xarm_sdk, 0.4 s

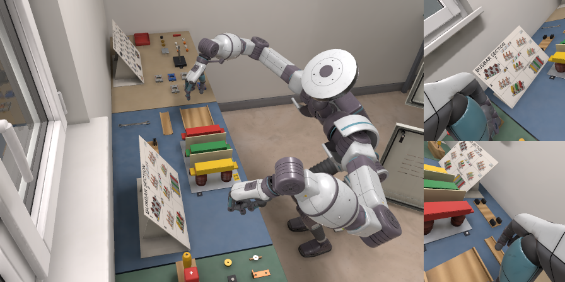R 719 -346 173, 1 2 -100, 85 53 2, 46, tips 22 12 153, 21 103 154, 9 54 93. L 716 549 305, 0 0 -100, -91 42 0, 0, tips 30 -55 100, 26 -59 154, 8 -55 93. Base. Camera 988 1241 1262, -17 -73 -66, -98 21 2
right.set_servo_cartesian([718.5, -346.4, 173.1, 179.0, -0.6, 121.9])
right.set_gripper_position(326)
right.move_thumb(21.6, 12.5, 153.2)
right.move_index(21.4, 103.2, 154.3)
right.move_middle(8.8, 53.9, 92.8)
left.set_servo_cartesian([715.7, 548.9, 305.1, -180.0, 0.1, -114.7])
left.set_gripper_position(0)
left.move_thumb(29.8, -54.8, 99.8)
left.move_index(25.9, -59.4, 153.5)
left.move_middle(8.5, -54.6, 92.9)
base.move(0.0, 0.0, 0.0)

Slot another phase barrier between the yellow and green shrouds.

right.set_servo_cartesian([718.5, -413.0, 161.2, 180.0, 0.0, 115.0])
right.set_gripper_position(328)
right.move_thumb(21.7, 11.9, 153.2)
right.move_index(21.4, 103.0, 154.2)
right.move_middle(8.8, 54.5, 92.5)
left.set_servo_cartesian([715.6, 549.5, 304.6, -180.0, 0.1, -114.7])
left.move_thumb(30.3, -54.9, 99.5)
left.move_index(25.7, -59.1, 153.8)
left.move_middle(8.1, -54.8, 92.9)
base.move(0.0, -0.2, 0.0)
